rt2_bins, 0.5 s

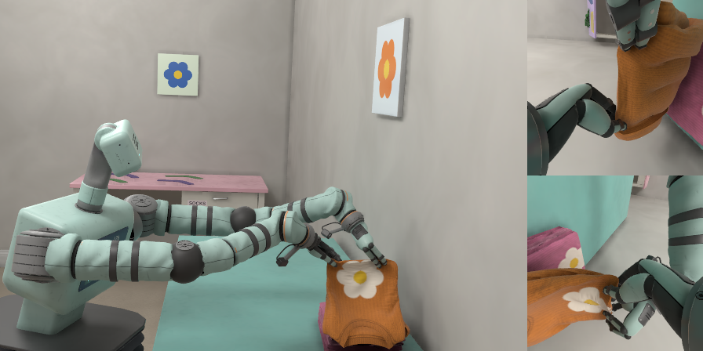R 693 219 217, 80 16 -58, -17 98 3, 0, tips 21 40 103, 13 51 104, 3 38 105. L 806 256 215, 60 22 -76, -34 94 0, 1, tips 11 -26 104, 18 -39 105, 3 -40 106. Base. Camera 874 -1303 656, -24 96 -14, 97 25 4

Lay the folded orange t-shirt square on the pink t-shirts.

0 125 137 121 129 124 128 255 128 128 128 128 128 128 128 128 128 125 137 121 127 132 128 255 128 128 128 128 128 128 128 128 128 128 128 128
